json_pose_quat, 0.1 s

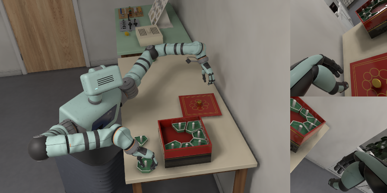R 551 -153 977, 0 0 -100, 89 46 0, 22, tips 13 22 104, 17 56 105, 4 56 105. L 467 562 967, -1 0 -100, -95 31 1, 22, tips 12 -22 104, 18 -57 106, 4 -57 105. Base. Camera 1103 -806 1924, -52 64 -57, 81 59 -7
{"right": {"position": [0.551, -0.153, 0.977], "rotation": [0.000, -0.522, -0.853, -0.001], "gripper": 0.022, "thumb": [0.013, 0.022, 0.104], "index": [0.017, 0.056, 0.105], "middle": [0.004, 0.056, 0.105]}, "left": {"position": [0.467, 0.562, 0.967], "rotation": [0.002, 0.586, -0.810, -0.004], "gripper": 0.022, "thumb": [0.012, -0.022, 0.104], "index": [0.018, -0.057, 0.106], "middle": [0.004, -0.057, 0.105]}, "base": [0.000, 0.000, 0.000]}

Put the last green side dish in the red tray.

{"right": {"position": [0.549, -0.151, 0.978], "rotation": [-0.002, -0.522, -0.853, -0.001]}, "left": {"position": [0.465, 0.564, 0.967], "rotation": [0.001, 0.586, -0.810, -0.002], "thumb": [0.013, -0.022, 0.104], "index": [0.018, -0.057, 0.105], "middle": [0.003, -0.057, 0.105]}, "base": [-0.032, 0.026, 0.050]}
